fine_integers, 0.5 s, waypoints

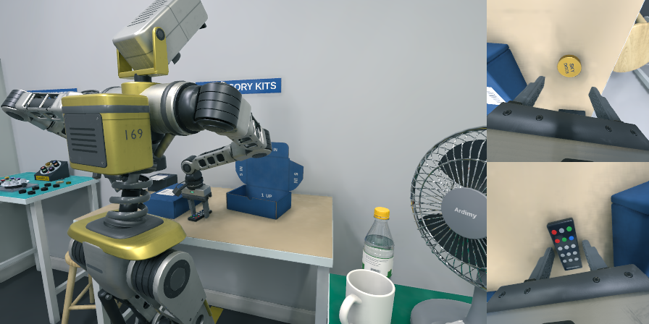R 349 95 14, 17 0 -98, -3 100 -1, 55. L 274 455 79, 34 -1 -94, 3 100 0, 86. Base. Camera -439 -567 415, 85 49 -19, 50 -87 -1
34935,9509,1383,-471,29654,-64,5478,27401,45535,7854,380,27913,-134,8573,0,0,0

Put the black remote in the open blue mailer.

34928,9512,1388,-471,29654,-64,4678,27401,45530,7852,381,27914,-134,8573,8,-3,1
